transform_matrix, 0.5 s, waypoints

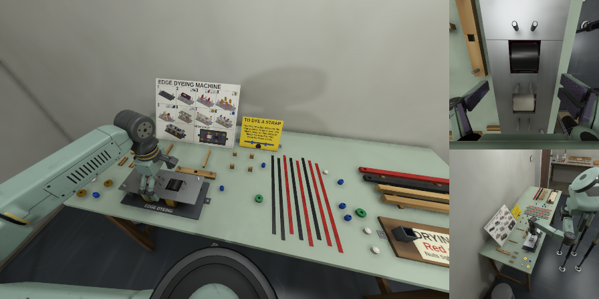R 589 160 76, 0 0 -100, -94 34 0, 120. Base. Camera 237 -12 552, 71 -11 -70, -15 -99 0
matrix: -0.345 -0.939 0.003 0.589 -0.939 0.345 0.003 0.160 -0.004 -0.001 -1.000 0.076; gripper: 0.120
base: 0.000 0.000 0.000

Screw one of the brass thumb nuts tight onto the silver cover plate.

matrix: -0.344 -0.939 0.004 0.606 -0.939 0.344 -0.002 0.214 0.000 -0.004 -1.000 0.142; gripper: 0.069
